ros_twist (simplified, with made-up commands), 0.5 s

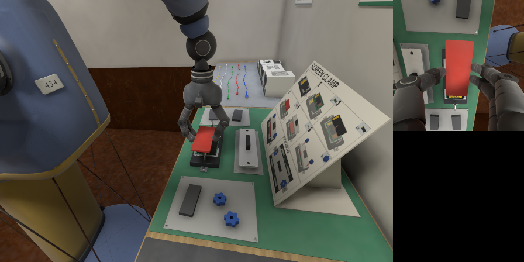R 578 -24 101, -2 -1 -100, -99 12 2, 53, tips 0 -39 177, 15 36 178, -15 37 178. Camera 626 -548 445, -11 84 -53, 99 9 -6

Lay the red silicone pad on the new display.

twist: {linear: {x: 0.020, y: 0.120, z: -0.073}, angular: {x: 0.01, y: -0.01, z: 0.02}}
gripper: {position: 0.039}
thumb: {thumb_x: 0.000, thumb_y: 0.000, thumb_z: 0.000}
index: {index_x: 0.000, index_y: 0.000, index_z: 0.000}
middle: {middle_x: 0.000, middle_y: 0.000, middle_z: 0.000}
